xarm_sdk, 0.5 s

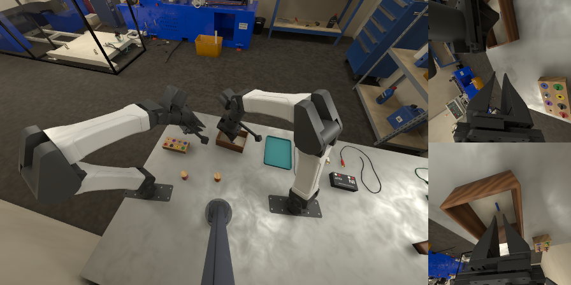R 337 -42 41, 6 24 -97, -94 34 2, 14. L 311 97 137, 57 -36 -74, -45 62 -65, 18. Camera -89 7 633, 55 6 -83, 10 -100 0
right.set_servo_cartesian([336.7, -42.5, 41.4, 178.7, 14.1, -110.2])
right.set_gripper_position(157)
left.set_servo_cartesian([310.9, 97.4, 137.5, -138.9, 11.1, -134.5])
left.set_gripper_position(201)

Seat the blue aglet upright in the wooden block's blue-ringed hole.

right.set_servo_cartesian([338.5, -40.5, 41.2, 179.7, 14.9, -104.6])
left.set_servo_cartesian([311.2, 97.5, 137.5, -138.9, 11.2, -134.6])
